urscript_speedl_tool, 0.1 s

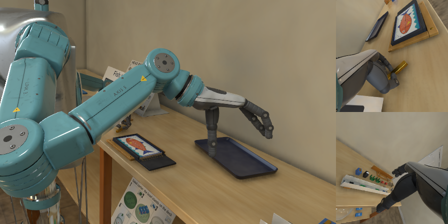R 163 239 601, 41 91 -9, 91 -40 10, 96, tips 15 -12 123, 21 106 124, 4 106 125. L -194 565 1487, 0 100 1, -93 0 37, 2, tips 18 -34 106, 18 -58 108, 7 -44 68. Base. Camera 572, 2 29 96, 100 -7 0

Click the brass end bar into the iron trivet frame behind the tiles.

speedl(in_tool([0.000, 0.000, 0.000, 0.00, 0.00, 0.00]), a=5) # right
rq_move(0) # right
set_thumb([0.000, 0.000, 0.000]) # right
set_index([0.000, 0.000, 0.000]) # right
set_middle([0.000, 0.000, 0.000]) # right
speedl(in_tool([-0.002, 0.000, -0.065, 0.00, 0.00, 0.00]), a=5) # left
rq_move(255) # left
set_thumb([0.000, 0.000, 0.000]) # left
set_index([0.000, 0.000, 0.000]) # left
set_middle([0.000, 0.000, 0.000]) # left
set_base([0.000, 0.000, 0.00])
